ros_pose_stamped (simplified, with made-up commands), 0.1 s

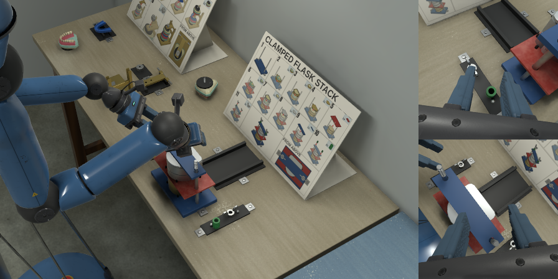R 485 -91 1036, 39 46 -80, 91 -32 25, 58. L 462 113 920, 68 -34 -65, -51 -85 -9, 38. Base. Camera 121 -1134 2174, 26 65 -71, 92 -38 -1
right_pose: {position: {x: 0.4852, y: -0.0905, z: 1.0361}, orientation: {x: -0.752, y: -0.577, z: -0.310, w: 0.069}}
right_gripper: {position: 0.0577}
left_pose: {position: {x: 0.4623, y: 0.1126, z: 0.9197}, orientation: {x: 0.871, y: -0.261, z: 0.409, w: 0.073}}
left_gripper: {position: 0.0382}
base: {forward: 0.0000, left: 0.0000, turn_left: 0.000}

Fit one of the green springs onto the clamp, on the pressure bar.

right_pose: {position: {x: 0.4954, y: -0.1279, z: 1.0523}, orientation: {x: -0.810, y: -0.427, z: -0.397, w: 0.058}}
left_pose: {position: {x: 0.4598, y: 0.1035, z: 0.9063}, orientation: {x: 0.875, y: -0.239, z: 0.405, w: 0.110}}
base: {forward: -0.0001, left: 0.0001, turn_left: 0.000}
